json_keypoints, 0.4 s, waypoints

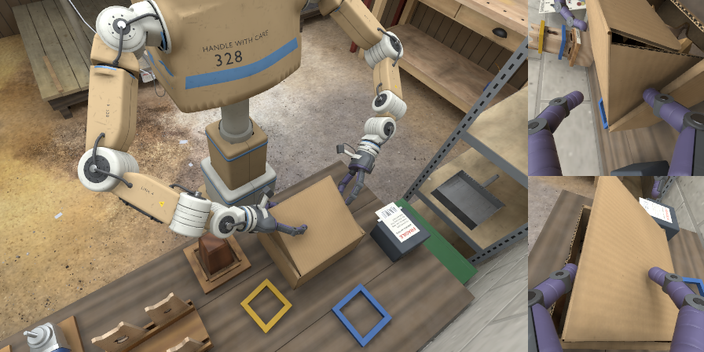R 448 -91 162, 16 82 -55, 96 0 27, 78, tips 0 -50 146, 0 44 147. L 480 68 154, 36 -81 -45, -52 23 -83, 67, tips 0 39 146, 0 -45 147. Base. Camera 710 -394 896, -46 35 -81, 56 82 4
{"right": {"points": [429.2, -189.4, 227.8, 401.0, -91.0, 148.4, 495.4, -91.3, 175.0], "thumb": [0.0, -50.2, 146.1], "index": [0.0, 44.5, 146.6]}, "left": {"points": [436.2, 166.0, 208.8, 457.4, 78.1, 118.7, 502.0, 58.2, 190.2], "thumb": [0.0, 38.6, 145.7], "index": [0.0, -44.6, 146.6]}, "base": [0.0, 0.0, 0.000]}

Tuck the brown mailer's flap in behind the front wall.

{"right": {"points": [430.4, -189.2, 227.9, 412.3, -91.0, 150.5, 488.1, -91.4, 172.5], "thumb": [0.0, -40.3, 146.2], "index": [0.0, 44.7, 146.7]}, "left": {"points": [433.9, 166.4, 203.3, 448.0, 81.6, 102.8, 506.0, 55.9, 194.0], "thumb": [0.0, 63.1, 144.5], "index": [0.0, -45.0, 146.6]}}
